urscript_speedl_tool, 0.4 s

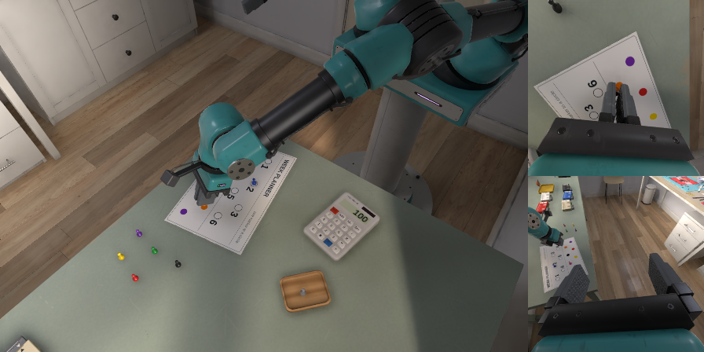R -86 414 884, -77 34 -54, -62 -20 76, 94. L -157 660 461, -33 93 -17, -45 0 89, 6. Camera 710, -3 79 62, 100 4 0

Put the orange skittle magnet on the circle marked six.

speedl(in_tool([0.000, 0.000, 0.000, 0.00, 0.00, 0.00]), a=5) # right
rq_move(0) # right
speedl(in_tool([-0.029, -0.067, -0.019, 0.03, 0.01, -0.07]), a=5) # left
rq_move(235) # left
